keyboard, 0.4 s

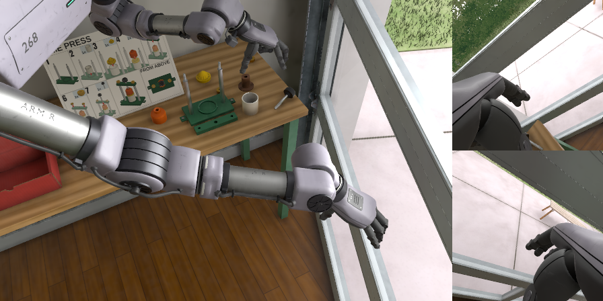R 228 778 419, 0 100 0, 96 0 -28, 96, tips 15 -12 123, 26 105 124, 5 106 125, -16 106 122, -40 102 103. L 57 660 842, -1 100 4, -99 0 -17, 96, tips 15 10 124, 26 -103 125, 5 -104 125, -11 -40 66, -27 -37 60. Base. Camera 961, -5 77 64, 100 7 0

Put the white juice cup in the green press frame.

L> a4 f20 w14 i2 q16 x18 thumb 0 -8 0 index -2 9 0 middle 0 8 0
